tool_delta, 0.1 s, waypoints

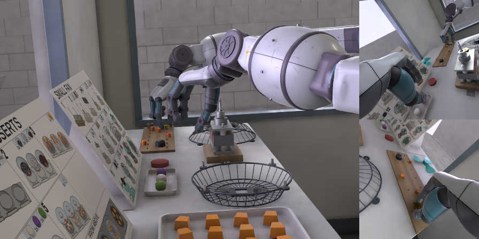R -71 356 1695, 0 100 1, -72 0 -70, 10, tips 21 35 153, 24 76 155, 8 54 92. L 15 239 1167, -24 94 25, 66 35 -67, 40, tips 22 -28 153, 30 -88 154, 6 -88 154. Base. Camera 386, -1 20 98, 100 5 0

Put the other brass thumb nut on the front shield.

R500500485500500501490t501516496i502487496m500499493 L500500500499500499499t500500500i500501500m500501500 B500500500
